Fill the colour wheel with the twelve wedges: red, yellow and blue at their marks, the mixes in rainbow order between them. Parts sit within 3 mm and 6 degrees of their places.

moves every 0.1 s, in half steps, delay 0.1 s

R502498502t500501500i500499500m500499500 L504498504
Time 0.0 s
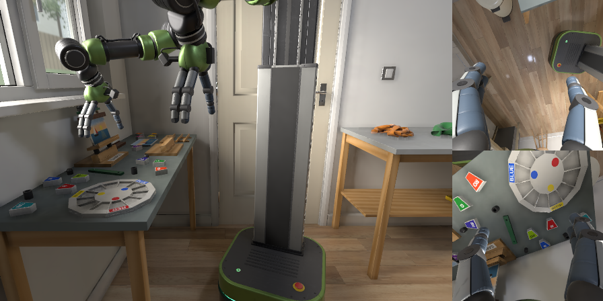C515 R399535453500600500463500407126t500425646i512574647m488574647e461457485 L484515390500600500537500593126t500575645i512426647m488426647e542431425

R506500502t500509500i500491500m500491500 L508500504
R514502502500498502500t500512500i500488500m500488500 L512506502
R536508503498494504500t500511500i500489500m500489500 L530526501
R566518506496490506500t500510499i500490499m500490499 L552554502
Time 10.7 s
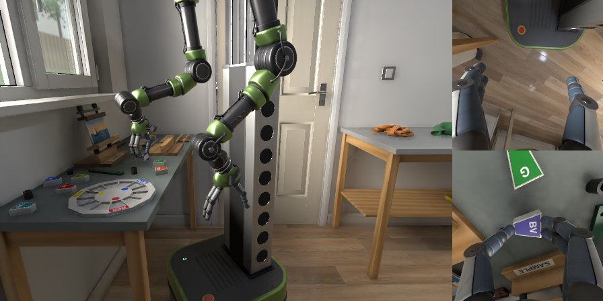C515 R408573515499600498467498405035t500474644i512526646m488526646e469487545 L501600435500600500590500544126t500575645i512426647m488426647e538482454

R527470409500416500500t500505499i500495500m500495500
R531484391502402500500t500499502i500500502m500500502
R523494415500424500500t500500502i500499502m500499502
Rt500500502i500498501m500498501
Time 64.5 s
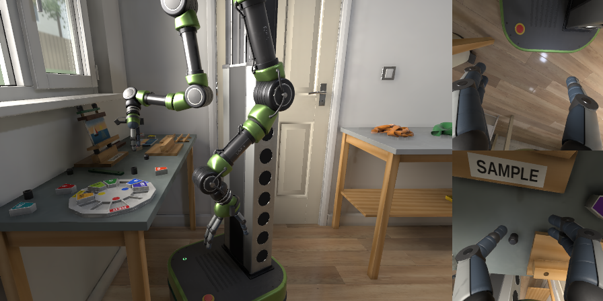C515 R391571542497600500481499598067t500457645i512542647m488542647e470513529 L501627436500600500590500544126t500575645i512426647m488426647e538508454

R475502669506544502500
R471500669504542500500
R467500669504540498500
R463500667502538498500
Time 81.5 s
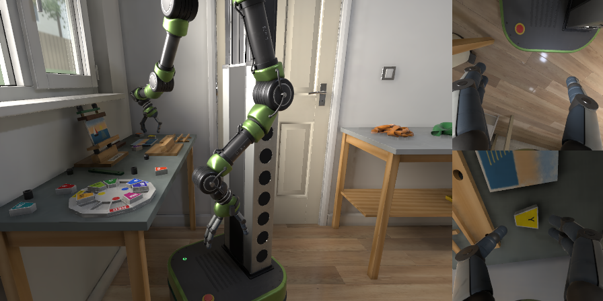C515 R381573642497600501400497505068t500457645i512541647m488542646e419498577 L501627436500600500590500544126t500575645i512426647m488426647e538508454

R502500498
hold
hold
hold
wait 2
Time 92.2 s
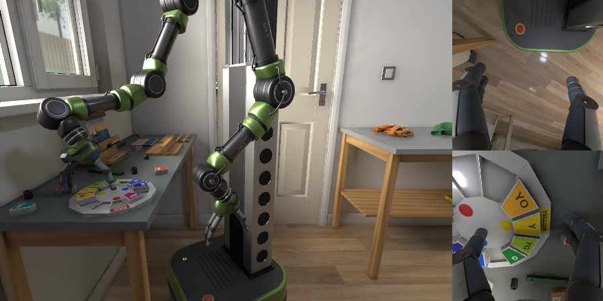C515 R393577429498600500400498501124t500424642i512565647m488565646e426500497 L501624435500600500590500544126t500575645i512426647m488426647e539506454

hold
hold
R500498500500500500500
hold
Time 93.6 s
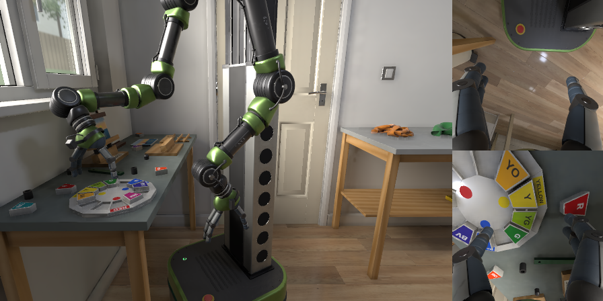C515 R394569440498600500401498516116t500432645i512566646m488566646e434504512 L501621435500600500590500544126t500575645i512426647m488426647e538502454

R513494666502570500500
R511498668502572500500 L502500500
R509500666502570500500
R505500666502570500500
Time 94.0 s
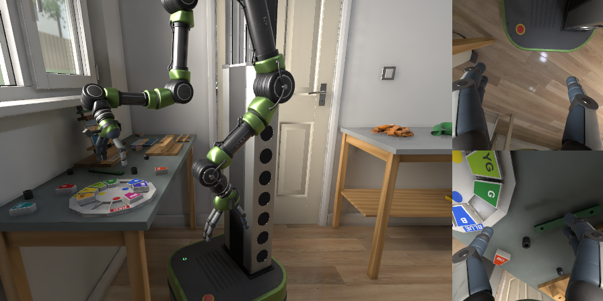C515 R396567471499600501418499558116t500433645i512566646m488566646e451509533 L501621435500600500590500544126t500575645i512426647m488426647e538502454

R501500666502570500500
R499500666504570500500
R495502666504570500500
R493502666504570502500
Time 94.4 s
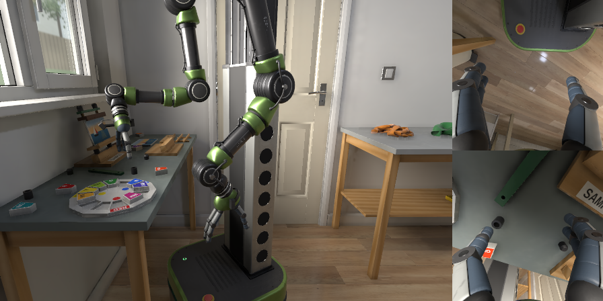C515 R397567500500600501449499586116t500433645i512566646m488566646e470507540 L501621436500600500590500544126t500575645i512426647m488426647e538502454

R489502666504570502500
R485500667506570502500
R483502667506570500500
R479502667506570500500
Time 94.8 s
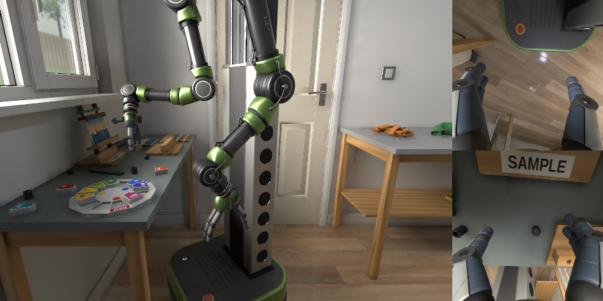C515 R395567529501600502489498599116t500433645i512566646m488566646e477506531 L501621435500600500590500544126t500575645i512426647m488426647e538502454

R477502667506570502500
R475502665506570502500
R471500667506570502500
R467500667504570502500
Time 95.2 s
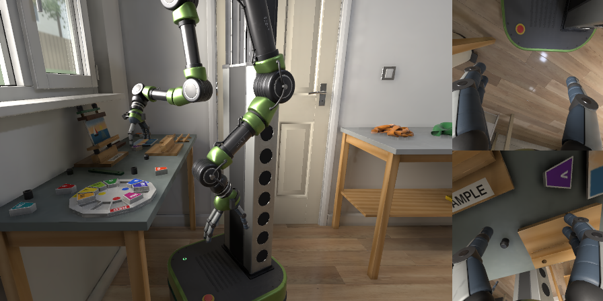C515 R392568557501600503531497595116t500433645i512566646m488566646e469507526 L501621435500600500590500544126t500575645i512426647m488426647e538502454

R465500667504570502500
R463502665506570502500
R459500663506570500500
R457500663506570502500
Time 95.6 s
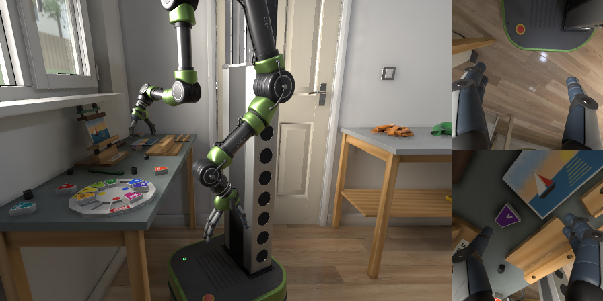C515 R386568585502600504567496574116t500433645i512566646m488566646e456509533 L501621436500600500590500544126t500575645i512426647m488426647e538502454

R453498664506570502500
R451498662506570502500
R447498662506570502500
R445498660506570504500
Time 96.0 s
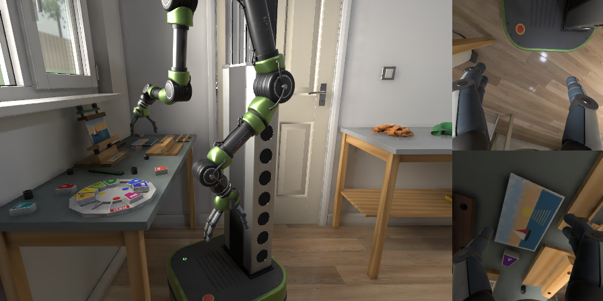C515 R379568613504600505592495540116t500433645i512566646m488566646e444507548 L501621436500600500590500544126t500575645i512426647m488426647e538502454

R443498658508570504500
R441498656508570504500
R441498650508566504500
R448500628506556504500
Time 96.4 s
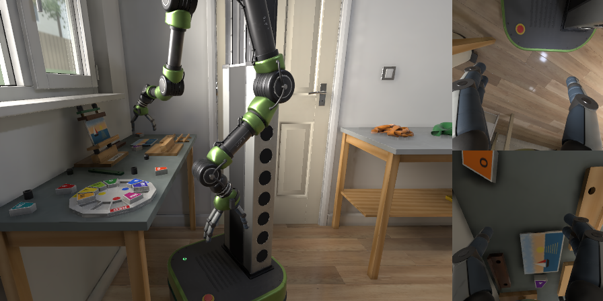C515 R369569640505600505600495499116t500433645i512566646m488566646e433501566 L501621436500600500590500544126t500575645i512426647m488426647e538502454

R457506597506544504500
R472512559504528502500
R485518528
R494518510
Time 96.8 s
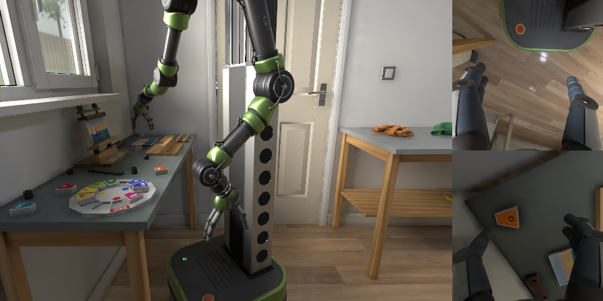C515 R362570659505600506595497470116t500433645i512566646m488566646e423491581 L501621436500600500590500544126t500575645i512426647m488426647e538502454

R498516502
R500510500502500500500
hold
hold
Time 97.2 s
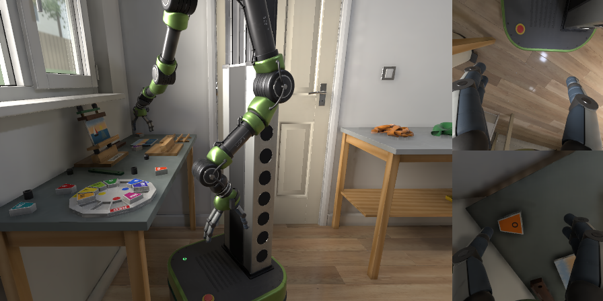C515 R361573660505600507595497468116t500433645i512566646m488566646e421489583 L501621436500600500590500544126t500575645i512426647m488426647e538502454

hold
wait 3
R500496496
hold
hold
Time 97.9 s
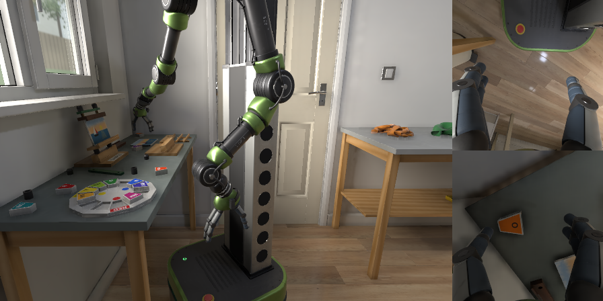C515 R361573660505600507595497468116t500433645i512566646m488566646e421489583 L501621436500600500590500544126t500575645i512426647m488426647e538502454

R502498496
hold
R502498498
hold
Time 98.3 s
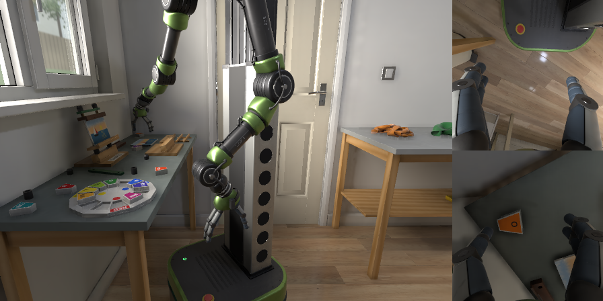C515 R361573660505600507595497468116t500433645i512566646m488566646e421489583 L501621436500600500590500544126t500575645i512426647m488426647e538502454

R500500500
R500508500
R500516500
R500526498
R500526498
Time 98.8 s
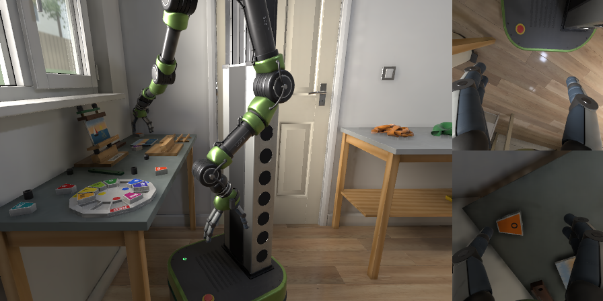C515 R361575660505600507595497468116t500433645i512566646m488566646e420488584 L501621436500600500590500544126t500575645i512426647m488426647e538502454

R502522498
R502514498
hold
hold
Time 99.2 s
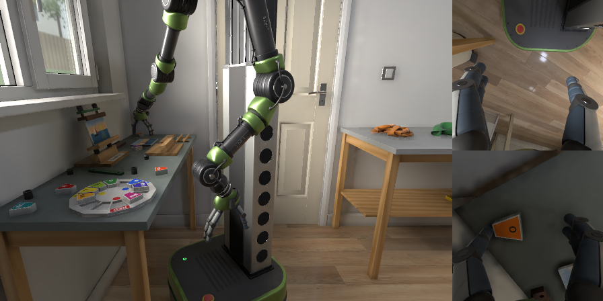C515 R361580660505600507595497468116t500433645i512566646m488566646e419486586 L501621436500600500590500544126t500575645i512426647m488426647e538502454

hold
R502500498t500504500i500496500m500496500
Rt500506500i500495500m500494500
Ri500495500
Rt500500501i500495500m500494500
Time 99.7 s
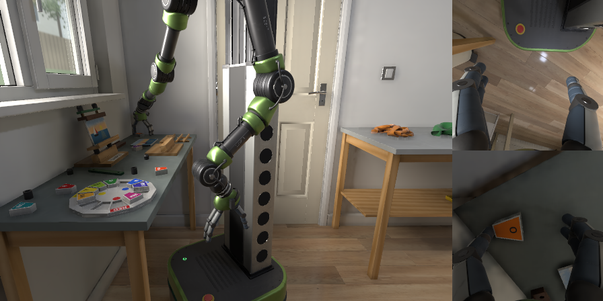C515 R361580660505600507595497468108t500437645i512562646m488562646e419486586 L501621436500600500590500544126t500575645i512426647m488426647e538502454

R500498500t500498500i500495500m500494500
Ri500495500m500494500
Ri500495500m500494500
R502498498i500494500m500494500
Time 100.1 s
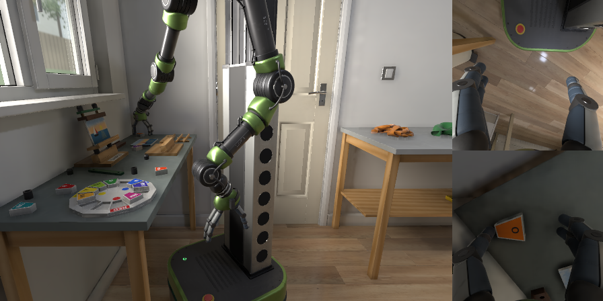C515 R361580660505600507595497468103t500436645i512556646m488555646e419485586 L501621436500600500590500544126t500575645i512426647m488426647e538502454

Ri500494500m500494500
Ri500494500m500494500
Ri500494500m500494500
Ri500494500m500494500
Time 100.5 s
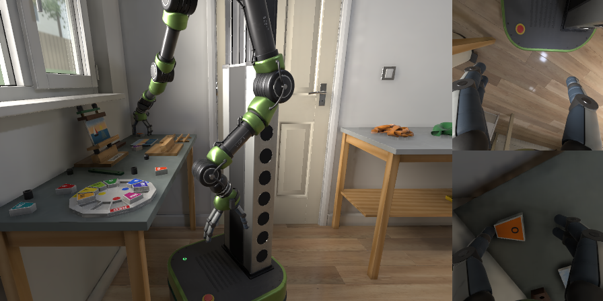C515 R361580660505600507595497468097t500435645i512550646m488548646e419485586 L501621436500600500590500544126t500575645i512426647m488426647e538502454

Ri500494500m500494500
Ri500494500m500495500
Ri500495500m500495500
Ri500495500m500495500
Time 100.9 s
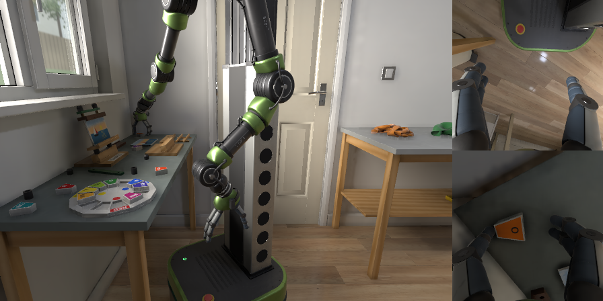C515 R361580660505600507595497468090t500435645i512543646m488542646e419485586 L501621436500600500590500544126t500575645i512426647m488426647e538502454

Ri500495500m500495500
Ri500495500m500495500
Ri500495500m500495500
Ri500495500m500495500
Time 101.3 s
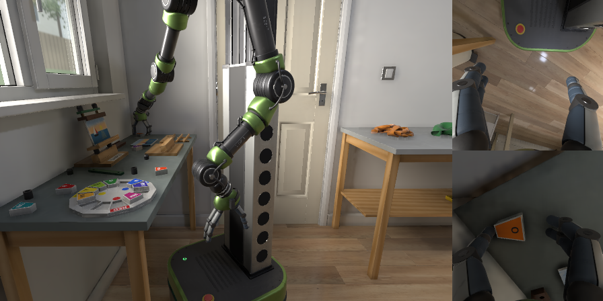C515 R361580660505600507595497468085t500435645i512538646m488537646e419485586 L501621436500600500590500544126t500575645i512426647m488426647e538502454

Ri500495500m500495500
Ri500495500m500495500
Ri500495500m500495500
Ri500495500m500495500
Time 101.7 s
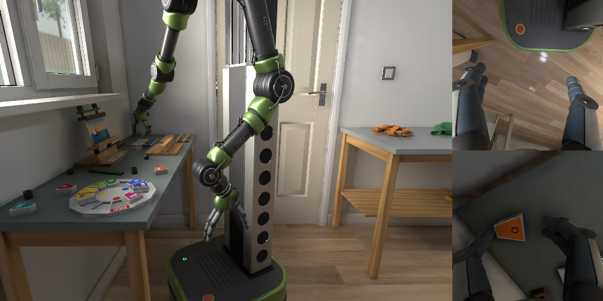C515 R361580660505600507595497468079t500435645i512532646m488531646e419485586 L501621436500600500590500544126t500575645i512426647m488426647e538502454

Ri500495500m500495500
Ri500495500m500496500
Ri500495500m500496500
Ri500495500m500496500
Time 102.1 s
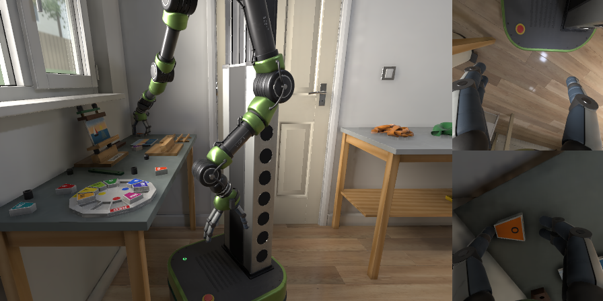C515 R361580660505600507595497468074t500435645i512526646m488526646e419485586 L501621436500600500590500544126t500575645i512426647m488426647e538502454

Ri500495500m500496500
Ri500495500m500496500
Ri500495500m500496500
Ri500495500m500496500
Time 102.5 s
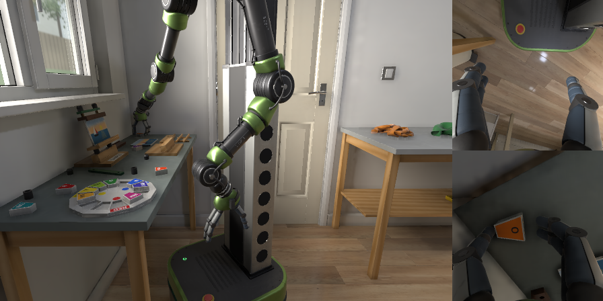C515 R361580660505600507595497468069t500435645i512521646m488521646e419485586 L501621436500600500590500544126t500575645i512426647m488426647e538502454

Ri500495500m500496500
Ri500495500m500496500
Ri500495500m500496500
Ri500495500m500496500
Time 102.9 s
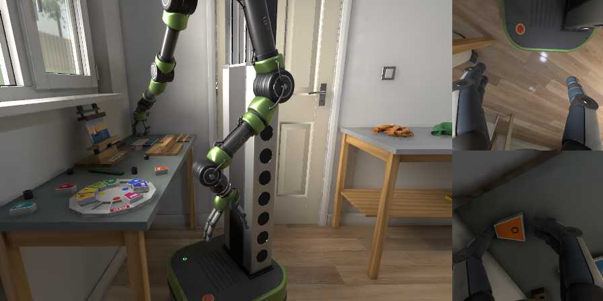C515 R361580660505600507595497468064t500435645i512515646m488517646e419485586 L501621436500600500590500544126t500575645i512426647m488426647e538502454

Ri500495500m500496500
Ri500495500m500496500
Ri500495500m500496500
Ri500495500m500496500
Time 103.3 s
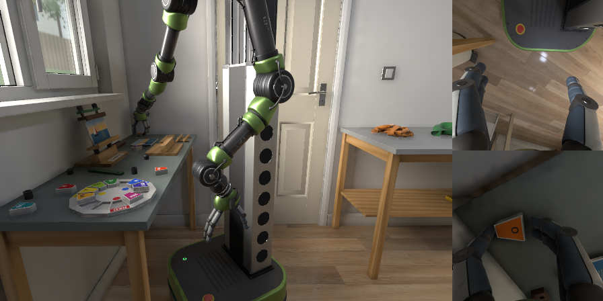C515 R361580660505600507595497468059t500435645i512510647m488512646e419485586 L501621436500600500590500544126t500575645i512426647m488426647e538502454

Ri500495500m500496500
Rm500496500
Rm500495500
Rm500495500
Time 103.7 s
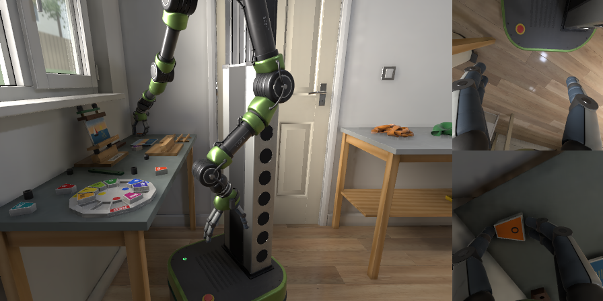C515 R361580660505600507595497468054t500435645i512505647m488508646e419485586 L501621436500600500590500544126t500575645i512426647m488426647e538502454

Rt500505501i500498499m500499499
Rt500504500i500499500m500498500
Rt500505500i500500501
Rt500504500i500501501
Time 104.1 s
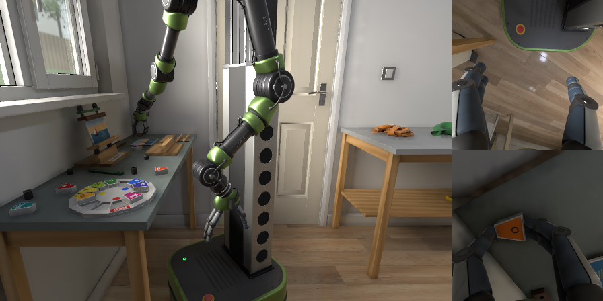C515 R361580660505600507595497468048t500439646i512503646m488505646e419485586 L501621436500600500590500544126t500575645i512426647m488426647e538502454

Rt500505500
Rt500505500i500500499
Rt500499500i500498499
Rt500502500i500495498m500497498
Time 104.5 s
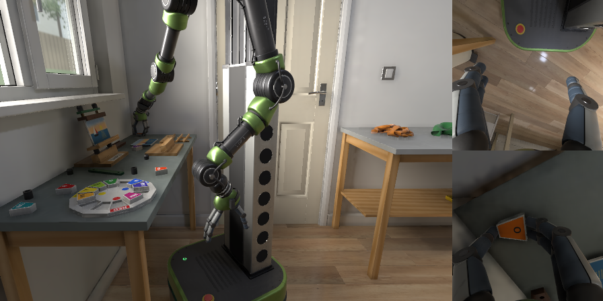C515 R361580660505600507595497468044t500443646i512505647m488505647e419485586 L501621436500600500590500544126t500575645i512426647m488426647e538502454

Rt500506501i500493497m500494497
Rt500510501i500493497m500493497
Rm500495498
hold
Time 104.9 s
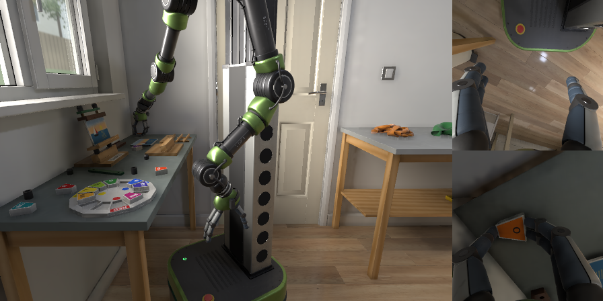C515 R361580660505600507595497468042t500443646i512503646m488503646e419485586 L501621436500600500590500544126t500575645i512426647m488426647e538502454

Rm500495498
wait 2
R502494498 L500496498
R502482498e500486500 L500484498e502484500
R502464498e500468500 L500466500e502468500
R500446500e502456498 L502448500e504452500
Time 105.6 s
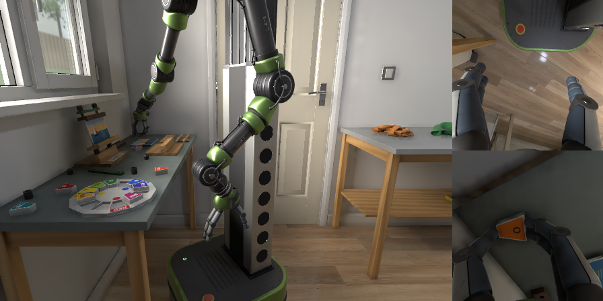C515 R361579660505600507595497468042t500443646i512503646m488503646e419485586 L501620436500600500590500544126t500575645i512426647m488426647e539502454

R502438498e504456494 L502442498e506448502
R502440498e504456494 L502444498e504448502
R502444498e502452498 L500448498e502450500
R502456498e496446504 L500458500e496452496
